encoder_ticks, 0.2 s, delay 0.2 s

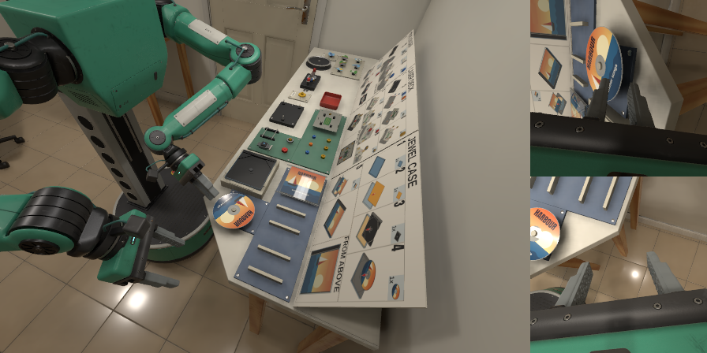R joints 67 85 -68 112 -92 55 0, 570 -448 959, 51 26 -82, 45 -89 0, 70. L joints 82 -11 -109 98 -155 90 20, 510 -217 867, 81 -16 -57, -56 10 -82, 24. Torso joints 591. Base. Camera 782 -559 1426, -21 63 -75, 93 36 5
2810,3016,1270,3324,997,2673,2049,70,2983,1921,809,3165,289,3071,2272,24,591,0,0,2048

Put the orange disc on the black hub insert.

2810,3016,1270,3324,996,2673,2049,70,2977,1901,740,3126,176,3073,2332,24,591,0,0,2048
